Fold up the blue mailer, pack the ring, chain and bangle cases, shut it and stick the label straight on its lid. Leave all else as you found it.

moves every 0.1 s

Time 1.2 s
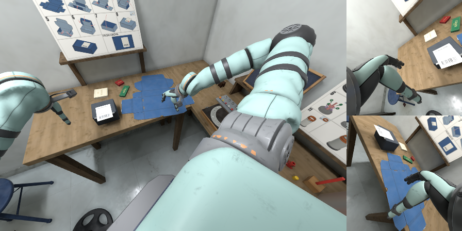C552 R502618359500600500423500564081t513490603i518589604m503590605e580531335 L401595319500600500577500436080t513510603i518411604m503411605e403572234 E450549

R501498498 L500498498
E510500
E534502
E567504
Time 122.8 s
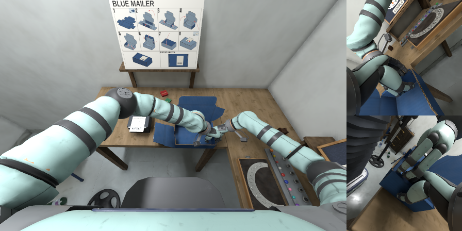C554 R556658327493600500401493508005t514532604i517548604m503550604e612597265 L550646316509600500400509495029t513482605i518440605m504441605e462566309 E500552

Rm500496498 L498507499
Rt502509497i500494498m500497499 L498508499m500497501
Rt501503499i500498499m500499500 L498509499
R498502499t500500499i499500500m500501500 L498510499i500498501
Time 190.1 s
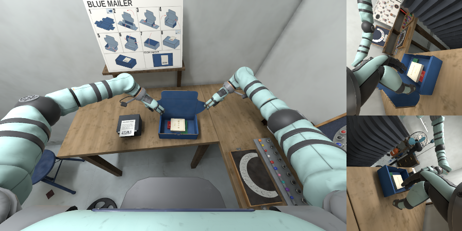C554 R551629359476597506416482449042t513513605i518566605m503568605e589580299 L476629351520597514412512545045t513489605i518431606m503431605e407568300 E500552

R484500499 L457501528496511498500m500501500e525512508
R496499498 L463501528496511499500e541512513
R500498499 L483501519497506500500e542509513
L510501507498501501500e529507507
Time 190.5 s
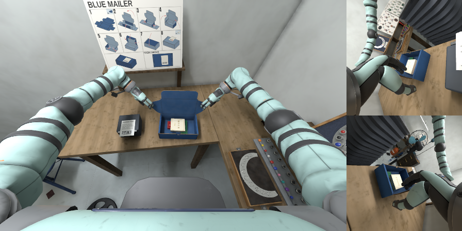C554 R548630359476597507415483450044t513511604i518568605m503568605e586581300 L464630361525597507418518555045t513490604i517432605m503432605e419573304 E500552

L516500500499499502500e516503504
Le508501502
L501497498
hold
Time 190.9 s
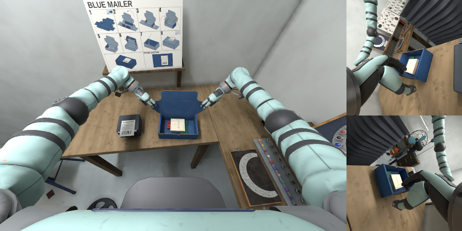C554 R548630360476597507415483450044t513511604i518568605m503568605e586581300 L467630361524597506417517554045t513490604i517432605m503432605e422574305 E500552

hold
hold
hold
L501498497
hold
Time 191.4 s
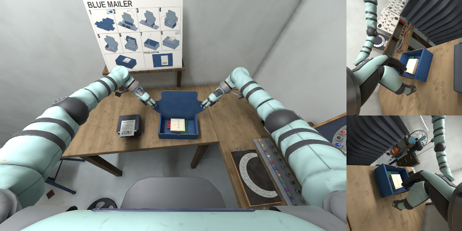C554 R548630359476597507415483450044t513511604i518568605m503568605e586581300 L467630361523597506417517554045t513490604i517432605m503432605e422574305 E500552

hold
hold
R495498498500502500500 L505498498500498500500
R491498498500503500500 L510498497500497499500
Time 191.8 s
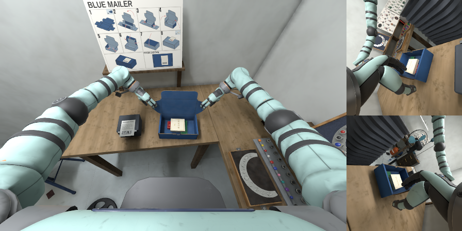C554 R547630359477597507415483451044t513511604i518568605m503568605e587581299 L468630361523597506417517553045t513490604i517432605m503432605e422574305 E500552

R487498497500504500500 L513498496500496499500e501508497
R484498497500505500500 L515497497500495500500e501508497
R484498497500506500500 L516497497500494500500
R484498497500507500500 L516497497500493500500
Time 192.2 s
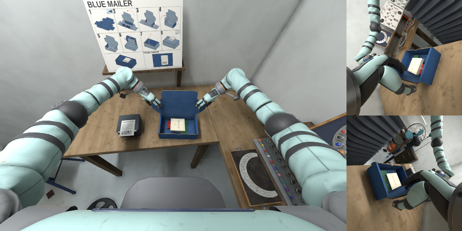C554 R541629359478597509411483457044t513511604i518568605m503568605e587584298 L475629360523597508413517547045t513490604i517432605m503432605e421576304 E500552

R488498495500512500500 L512498495500489500500
R493498493500516500500 L508499493500485499500
R496498492500518501500 L505498492500482499500t500499500
R496498492501519501500 L503498491500481499500
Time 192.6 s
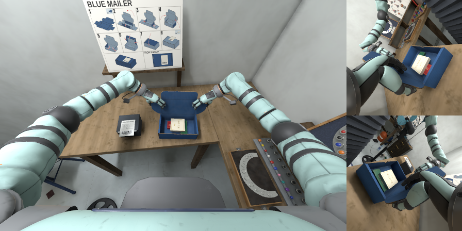C554 R537629357481597513404484478046t512509604i518568605m503568605e594588291 L479629358521597512405517527046t512491604i517432605m504432605e413579299 E500552

R496498492501519501500m500501500 L502498492500481499500
R496498493500518501500 L503498493500481499500
R495499494500518500500t502503500 L504499493500481500500t502497500
R494499494500519500500 L505499494500481500500
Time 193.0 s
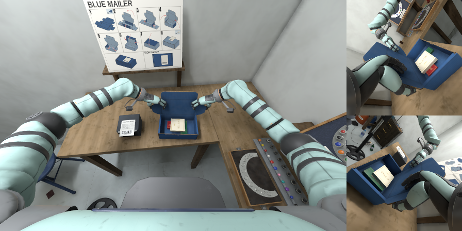C554 R536629355485597519402484506046t511509604i518568605m504567605e600592284 L480629356517597518402517498046t511491604i517432605m504433605e404579295 E500552

R493499493500519501500t502504500 L506499493500481500500t502496501m499499500
R491499493500518500500t502504500m500502500 L508498493500481500500t503496501m499498500
R488499494500518500500 L511498493500482500500
R486499494500518500500t503504500 L514499493500483500500t503496500
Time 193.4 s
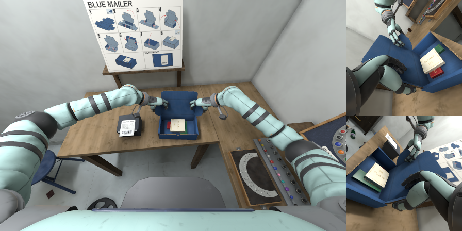C554 R532629353491597522407483534046t512509604i518568605m504569605e602595280 L484629354511597522406517470045t512490605i517432605m503432605e401576294 E500552

R484499496501514500500m500500501 L516499494501486500500
R483499497501510500500t503505500 L516499497501489500500
R485499498500506500500 L514499498500494500500
R489499499 L511499499m501500500
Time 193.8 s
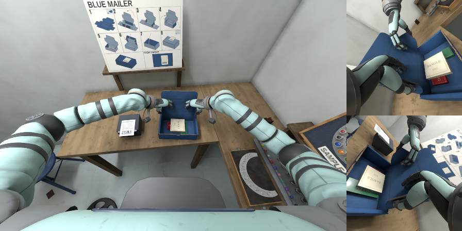C554 R526629352494597524414483548044t513511604i518568605m504568606e599598279 L490629352508597523412518456044t512489605i517432605m503432605e404580294 E500552

R494499500m500500499 L506499500
R498499499500499500500 L501498499
R505499496500497500500m499501499 L494498497500502500500
R513499493500494500500 L487499494500506500500
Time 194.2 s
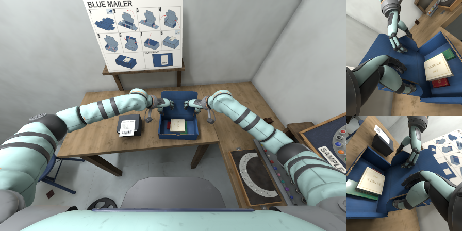C554 R525629351494597524413483547043t513512604i518568605m504568605e599598279 L491629352508597523412518457044t513489605i517432605m504432605e404580294 E500552

R519498488500490500500 L480499489500510500500
R521498483500487500500t501501500 L477499483500513500500
R517499477500486500500 L481499477500514500500t501499499
R513499473500487500500t500499500 L486499473500513500500t500500499
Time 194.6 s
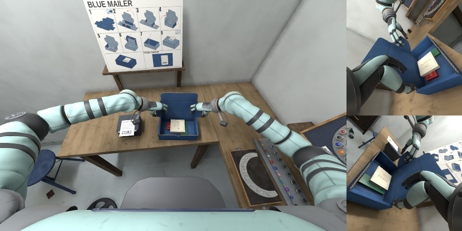C554 R534629343489597523406483528042t514513604i518568605m503569605e610593273 L482629344513597522405518476042t514487604i517432605m504432605e394574290 E500552

R516499476499489499500t499498500 L483499477500511500500t499502500
R522499483499491499500 L477499484500509500500
R527499491499494500500t499498500 L472499492499506500500t499502500
R529499497t499499500 L471499498t499501500
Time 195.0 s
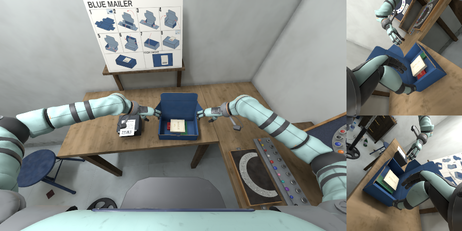C554 R542629337487597521403483518044t514511604i518568605m503569605e615590269 L473629338515597521403518486044t514489604i517432605m504432605e388571285 E500552

R525500499500498500500 L476499500499502500500
R517498500500499500500t499503500i500497500m501498500 L483500499499502501500
R507493500496504503500t500505500i500495500m501496500 L492503496497501502500
R499488501493510507500t500505500 L500508492494502504500
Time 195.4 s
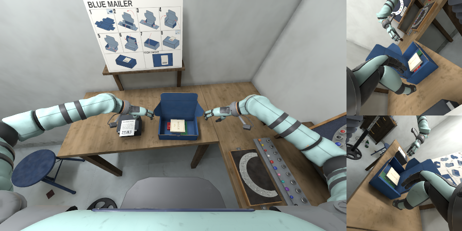C554 R550628337485597519404481519040t513513604i518565605m504567605e618588266 L465630338514597518402517488045t513489604i517432605m504432605e385571282 E500552

R494482503489515511500t500504500i500495500m500496500 L505513488490503506500
R492477503486519514500t500504500i500496500m500496500 L509516485488504506500e513500514
R491475503485521515500m500496500 L514517488491503505500
R490475503484521516500t500501500i500499500m500501500 L518516492495502503500
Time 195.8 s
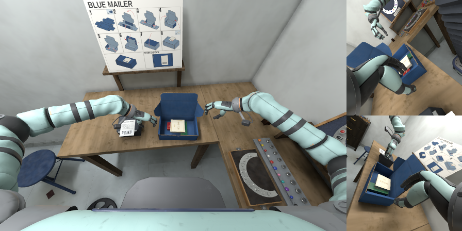C554 R546619338470595506418471549031t513518605i518560605m504562605e620586266 L469638332507600503401507491045t513489604i517432605m504432605e390572287 E500552

R490475503485521516500t500508499i500495499m500498500 L516512495
R491474503485521515500t500501500i500499500 L512508498
R490475503485521516500t500505499i500497500m500498500 L507503499
R490476502485521516500t500497501i500502501m500499501e502497499
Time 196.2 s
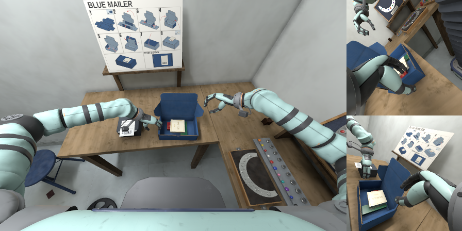C554 R541608340448585497446470579025t513521604i518558605m504560605e621583266 L474642331506600501401506492045t513489604i517432605m504432605e394575290 E500552

R490475502484521516500t500498500e502498499
R490475502484521516500i500502500m500499500e500499501
R488476503485521516500e497503503
R485477504485521515500e492509507
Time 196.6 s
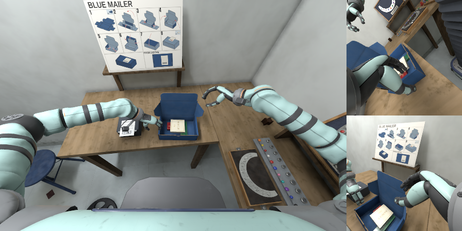C554 R536598342428570498481483597027t513520604i518559605m504560605e622582266 L474642332506600501401506492045t513489604i517432605m504432605e394575290 E500552

R474483510487517512500
R463490517491513510500
R456497522495507506500
R454503523 L499499499
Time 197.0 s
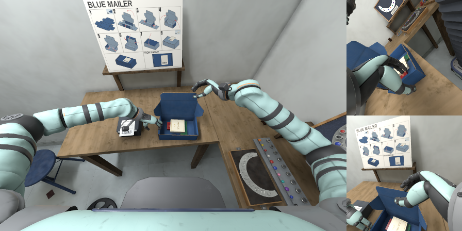C554 R521593349419559503501496600027t513519604i518559605m504559605e610590277 L474642332506600501401506492045t513489604i517432605m504432605e394575290 E500552

R461504518
R473503512501501499500
R487501505
R496499500
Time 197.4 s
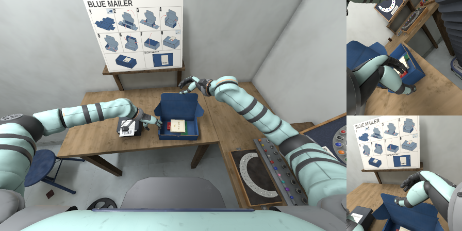C554 R509594355420559504502496600027t513519604i518559605m504559605e599593285 L475642331506600501401506492045t513489604i517432605m504432605e395575289 E500552

hold
hold
hold
hold
R501499499
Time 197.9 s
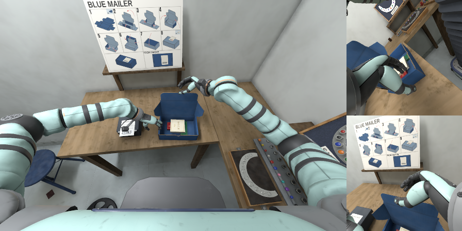C554 R509595355420559504502496600027t513519604i518559605m504559605e598593285 L474642331506600501401506492045t513489604i517432605m504432605e394575289 E500552

R501499499
R501499499
hold
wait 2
R500502500 L500500499
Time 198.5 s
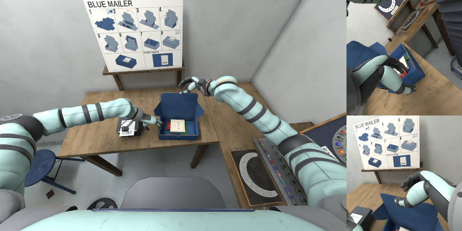C554 R509595356420559504502496600027t513519604i518559605m504559605e598593285 L474642331506600501401506492045t513489604i517432605m504432605e394575290 E500552

R500506500 L500502499500499500500
R500511501501499500500 L501505500
R500514502 L501506500
R500516501 L500506499
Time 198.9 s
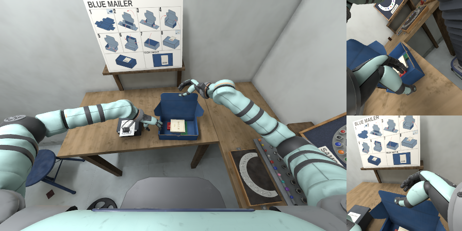C554 R509600357420559504501495600027t513519604i518559605m504559605e598595284 L475644332506600501401506491045t513489604i517432605m504432605e395576289 E500552

R500515500 L500506499
R500512499 L500505499
R500508499t500502500i500498500m500498500 L500503499
R500504499t500504500i500495500m500496500 Lm499500501
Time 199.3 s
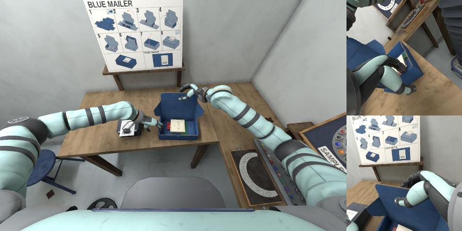C554 R509606357420559504501495600027t513520604i518559605m504559605e597597282 L475646332507600501401507491045t513489604i517432605m504432604e396578289 E500552

Rt500504500m500496500 L500502499500500501500
Rt500504500i500495500m500496500
Rt500503500i500495500m500496500
Rt500503500i500495500m500496500
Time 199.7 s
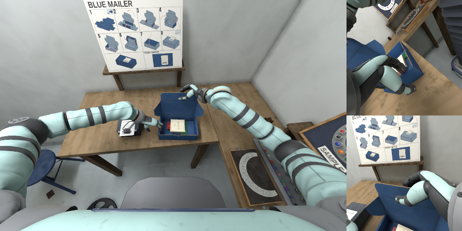C554 R509606357420559504501495600017t513524604i518553605m504554605e597598282 L475646332507600501401507491044t513489604i517432605m503433604e396578290 E500552

Rt500503500i500495500m500495500
Rt500503500i500495500m500495500 Lm500499502
Rt500504500i500495500m500495500 Lm500498502
Ri500494500m500495500
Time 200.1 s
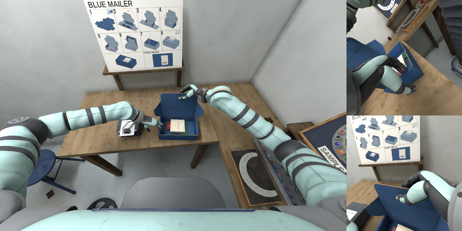C554 R509606357420559504501495600008t513528604i518547606m504548605e597598282 L475646332507600501401507491044t513489604i517432605m504433605e396578290 E500552

Rt499504500i500494500m500495500 Lm499498502
Rt499504500m500495500
Rt500504500 Lm499497502
Rt501506498i499494498m500498499
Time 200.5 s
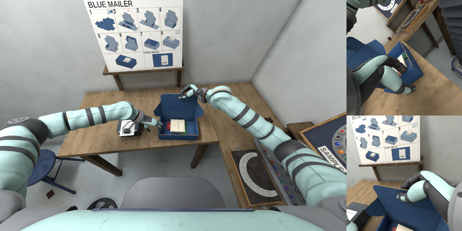C554 R509606357420559504501495600000t513531605i518543606m504543606e597598282 L475646332507600501401507491044t513489604i517432605m503433605e396578290 E500552

Rt502520491i498485493m500494496
Rt504532482i497477487m500490493
Rt505534479i497476485m501489493
Rt505534479i497475485m502489493
R501499499501500500500m503489494 Lm500497502
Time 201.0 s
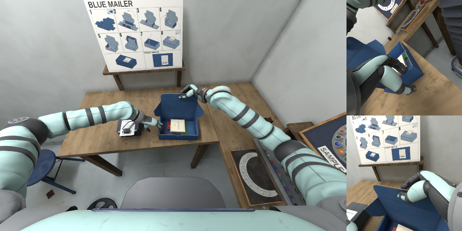C554 R509606357420559504501495600000t513533604i518541605m501542604e597598282 L475646332507600501401507491045t513489604i517432605m503432605e396578290 E500552

R501499497505500500500
R501499494510500500500i497475485 Lm500496502
R501500491517500500500
R501501489522499500500
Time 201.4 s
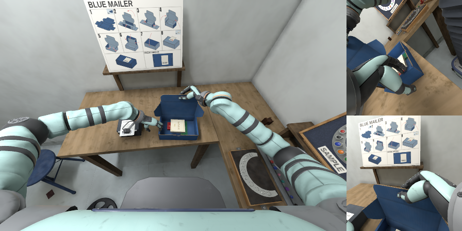C554 R509607355420558513502479598000t513533604i518542606m503542605e596602277 L475646332507600501401507491045t513489604i517432605m504432605e396578289 E500552

R500502488524499500500 Lm499497501
R500503488525500500500
R500505488525500500500
R500507489524500500500t502532480i497473483
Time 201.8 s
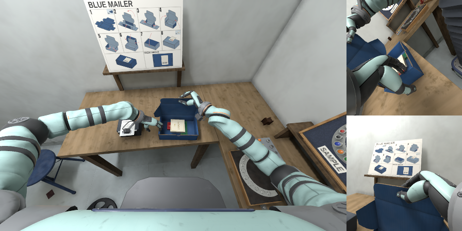C554 R509607351420549533501445584000t515534603i518543606m504541604e593612265 L475646332507600501401507491045t513489604i517432605m503431605e396578290 E500552

R500508491524500500500
R500509493524500499500
R500511494524500499500t501531482i497471483
R500513496524500499500 Lm500498501
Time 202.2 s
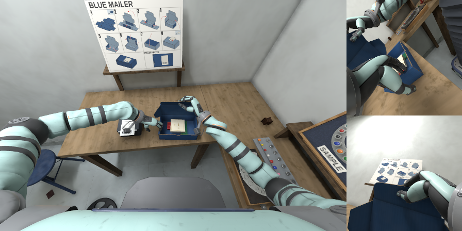C554 R509609348420534548501419558000t516535603i518545606m504541604e589617257 L475646333507600501401507491045t513489604i517432605m503431605e396578290 E500552

R500514497525500499500t502531481i497472484
R500515498524500500500
R500515500524501500500
R500514501523501499500
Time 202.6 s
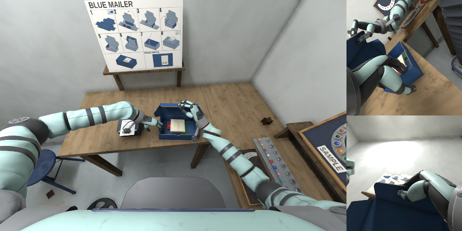C554 R509613346420514558501403524000t516536603i518546606m503543605e582620256 L475646333507600501401507491045t513489604i517432605m503431605e396578291 E500552

R500512501518500499500m501487492 Lm501499502
R500510502513500499500t501523488i497477489m501490494
R500508501t501508497i499492497m500496498
R499506501501500499500t501500500i500501500m499500500
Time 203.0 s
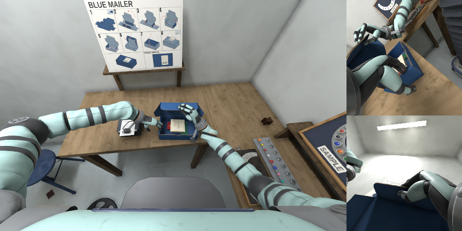C554 R509616346420502560500400503000t516535603i518545606m506545605e577620259 L475646332507600501401507491045t513489604i517432605m504432605e396578290 E500552

Rt500500499i500502500m498500500 Lm500498501
Rt500499499i500502499m499500499
R499501501t500498500m500500499
R499501501500500500500t500494501i499505499m500504499
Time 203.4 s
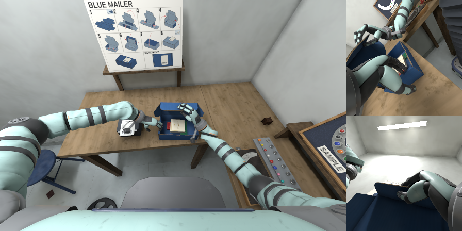C554 R509617346420502560500400503002t516534602i519550606m503549606e577620260 L475646332507600501401507491045t513489604i517432605m504432605e396578290 E500552

Rt499487502i500510499m500510499
Rt498486501i499512498m500513498
Rt498490501i499509498m501511498 Lm499498501
Ri498504498m501505499
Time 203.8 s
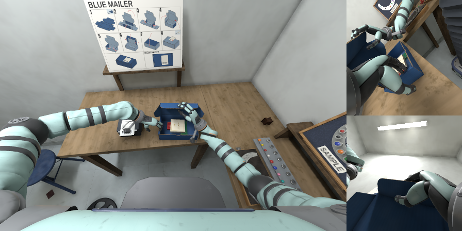C554 R509617346420502560500400503029t514521604i518565605m503562604e577620260 L475646332507600501401507491045t513489604i517432605m504432605e396578290 E500552

Rt499498500i499499498m500499500
Rt499499500i499497499m500497501
R500500499i500496500m499496501
R500502499i500495501
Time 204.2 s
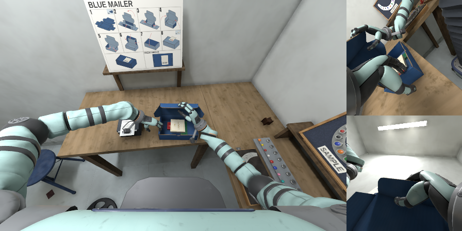C554 R509617346420502560500400503031t513519604i517565604m504561605e577620260 L475646332507600501401507491045t513489604i517432605m503432605e396578290 E500552

R501504499i500495501m500497500
R501506500i501494500m500498500
R500507500i501493500
R500507500i501493500m500497500
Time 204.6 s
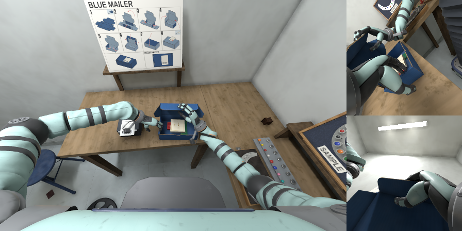C554 R509620345420502560500400503030t513519604i518563605m503561606e576620260 L475646332507600501401507491045t513490604i517432605m503432605e396578290 E500552

R500507501i500492500
R500507502
R500507503498500499500i500491499m500495498
R500510503496500499500m500494498
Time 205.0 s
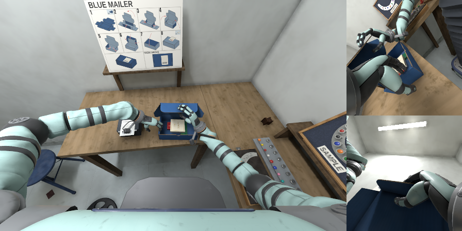C554 R509622346420502560500400503030t513519604i518560606m503562606e575620261 L475646332507600501401507491045t513489604i517432605m503432605e396578290 E500552

R500511504495500500500 Lm500499502
R500510505494500500500i499495499m500492498
R500509505494500499500
R499508504495500499500i499498499m500487496 L499503500
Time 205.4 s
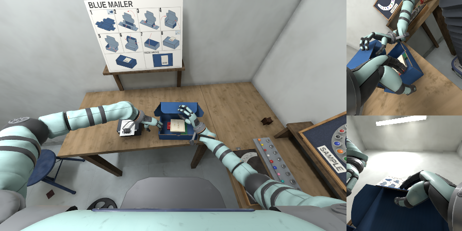C554 R509627347420507559500401511028t513519604i517555605m503565606e574620262 L475646332507600501401507491045t513489604i517432605m503432606e396578290 E500552

R500505503496500500500i500501500m500488496
R500502502i500504500m500489496 Lm500498501
R500498495i500505501m500490497
R500493483
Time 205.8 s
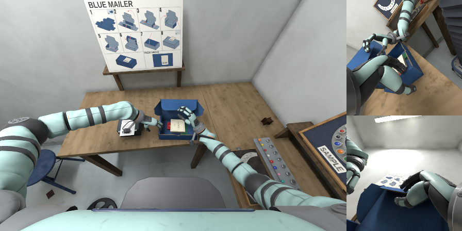C554 R509627347420508559500401514025t513519604i517558605m504557604e575620260 L475646332507600501401507491045t513489604i517432605m504432605e396578290 E500552

R500489474m500495499
R500488471m500497500
R506490476498499499500t500495500i500506500m500505501 L499497499
R517494486495497498500t500491500i500509500m500510501 L499486499
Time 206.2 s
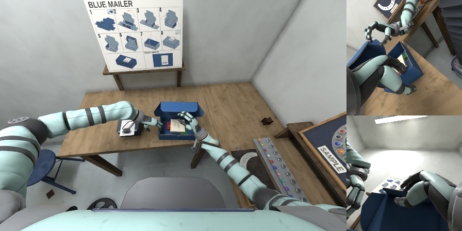C554 R510623336420510559499401516026t513518604i517560605m504554604e581622249 L475646332506600501401507491045t513489604i517432605m503431606e396578290 E500552

R530495492491495497500t500492500m500513501 L496480500
R542495493486494494500m500510501 L489485499m500501499
R549495492484493493500 L479490499m500502499
R551495491484492493500 L468489500499499500500
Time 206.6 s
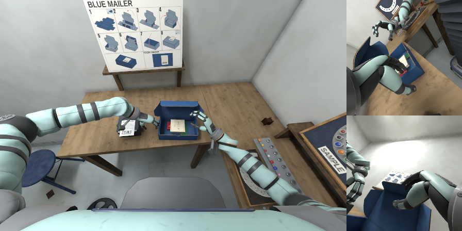C554 R526622332417528548488407534044t513511604i517568605m504567605e601613244 L469640332506600501401506491045t513490604i517432605m503431606e391573287 E500552

R550495492483492493500m500501500 L467488506495495496500
R550495495482492492500 L473488516490490491500
R542499507479490491500 L482489524485486488500
R530504527475489490500 L492491527483484486500
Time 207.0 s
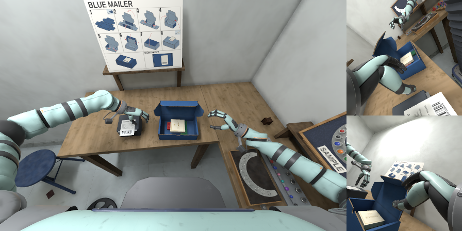C554 R547622331417549525471423556045t513510604i517568605m503568605e622591250 L458634339518598488404515476045t513490604i517432605m503432605e387573285 E500552

R521507542473488488500 L498493528483483485500
R515508549472488487500 L500493527483482485500e516517506
R507508549473489487500 L500493526483482486500e518522503
R496507546475489487500 L500493525484483486500e522525503
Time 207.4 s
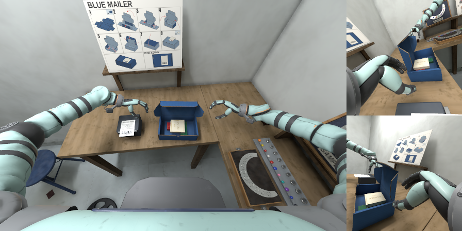C554 R554628349426565486449457575045t513510604i517568605m503568605e617574279 L458631350545585472419525446045t513490604i517432605m503432605e394580286 E500552

R486504534481492490500 L506494522485484486500e524524504
R478499516491497494500 L515494519486485488500e525520506
R480498502 L522496512490489492500e522517504
R490498497 L524496504496495496500e517513502
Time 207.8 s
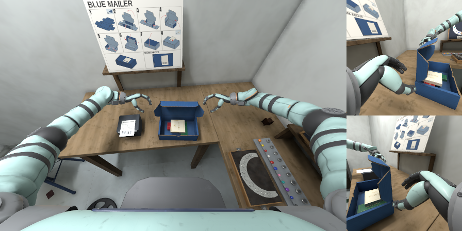C554 R548629358434568469440477576045t513510604i517568605m503568605e606571292 L465629358565568467437524426045t513490604i517432605m503432605e405589288 E500552

L518497499e511509501
Le506504501
L501499499
hold
